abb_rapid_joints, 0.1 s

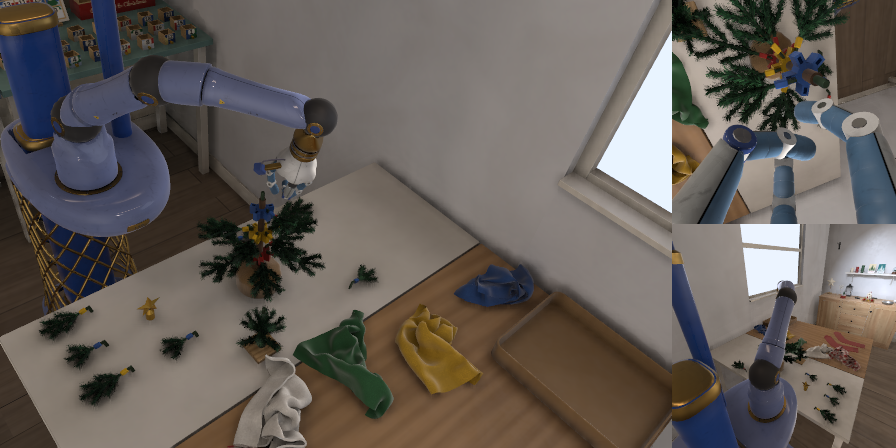R joints -12 47 34 56 -16 98 -98, 506 261 349, -28 -5 -96, -72 67 18, 22, tips 0 19 123, 17 9 146, -16 9 146. Torso joints 575. Base. Camera 1255 -392 1211, -48 55 -68, 66 74 13
MoveAbsJ [-12.1,46.9,34.3,55.5,-16.2,97.9,-98.3], vmax, fine, tool0;
g_MoveTo 22.1;
Set_thumb [0.0,19.4,123.2];
Set_index [16.8,9.2,146.4];
Set_middle [-16.1,9.1,146.4];
Set_torso [574.7];
Set_base [0.0,0.0,0.0];

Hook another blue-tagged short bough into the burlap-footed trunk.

MoveAbsJ [-15.5,42.7,29.5,62.4,-14.2,93.9,-75.6], vmax, fine, tool0;
g_MoveTo 21.9;
Set_index [17.0,9.1,146.7];
Set_middle [-16.2,9.2,146.4];
